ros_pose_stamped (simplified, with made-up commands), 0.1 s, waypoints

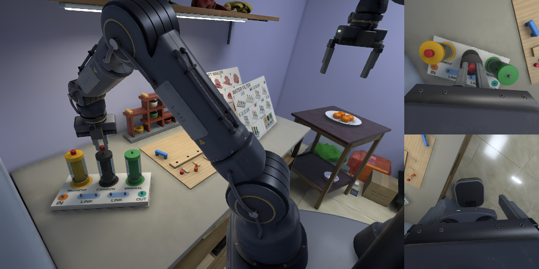R 441 -63 486, 0 0 -100, 0 -100 0, 110. L 297 673 188, 24 12 -96, 45 -89 0, 15. Base. Camera -250 300 603, 86 6 -50, 12 -99 8
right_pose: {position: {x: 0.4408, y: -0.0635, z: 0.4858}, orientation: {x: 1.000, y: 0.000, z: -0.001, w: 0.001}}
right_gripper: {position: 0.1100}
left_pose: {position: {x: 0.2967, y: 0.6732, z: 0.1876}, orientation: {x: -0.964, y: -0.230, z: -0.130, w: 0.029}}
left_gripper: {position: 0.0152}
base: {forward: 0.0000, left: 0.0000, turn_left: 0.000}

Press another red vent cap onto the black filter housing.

right_pose: {position: {x: 0.4405, y: -0.0637, z: 0.4859}, orientation: {x: 1.000, y: 0.000, z: -0.001, w: 0.000}}
left_pose: {position: {x: 0.2966, y: 0.6732, z: 0.1877}, orientation: {x: -0.965, y: -0.228, z: -0.125, w: 0.031}}
left_gripper: {position: 0.0078}
base: {forward: -0.0005, left: 0.0003, turn_left: 0.000}
